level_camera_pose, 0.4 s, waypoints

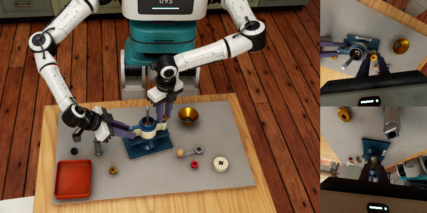R -75 1148 875, 70 66 26, -34 0 94, 22. L 49 1106 920, 0 100 0, 78 0 62, 26. Base. Camera 1254, 2 75 66, 100 -3 0
R481787469570566526466500594022 L512776480500600500578500562026 B500500500

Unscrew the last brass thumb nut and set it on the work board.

R481787469570566526466500594000 L512777480499600500501500600000
